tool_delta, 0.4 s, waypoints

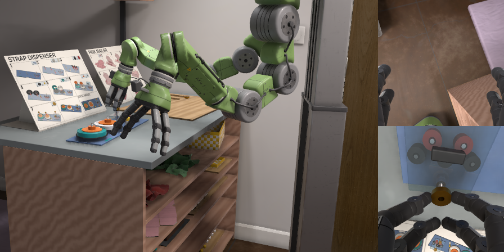R -306 380 1841, -34 94 5, -15 0 -99, 21, tips 19 -18 147, 18 20 147, -18 8 143, -18 -9 143. L -119 316 1100, -33 91 -26, -75 -8 66, 126, tips 18 74 147, 18 -74 147, -18 -74 147, -18 74 147. Base. Camera 449, 1 24 97, 100 -3 0

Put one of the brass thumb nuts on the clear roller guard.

R502500505500500500485t500508497i500489497m500500500r500500500 L500500500 B500500500
